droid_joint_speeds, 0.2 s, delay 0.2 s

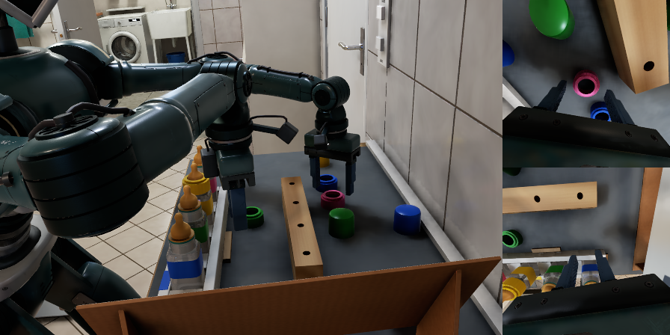R joints 101 42 -93 116 -81 90 -116, 390 -139 162, 0 0 -100, 17 -99 0, 33. L joints 84 23 -89 63 86 -86 -87, 585 151 61, 1 0 -100, -80 60 -1, 71. Torso joints 304. Base. Camera 434 -766 509, -3 92 -39, 100 -1 -8

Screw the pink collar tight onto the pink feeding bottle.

[0.00, 0.00, 0.00, 0.00, 0.00, 0.00, 0.00, 0.70, -0.08, -0.03, -0.01, -0.06, -0.04, 0.07, -0.05, 0.35, 0.000, 0.000, 0.000, 0.00]
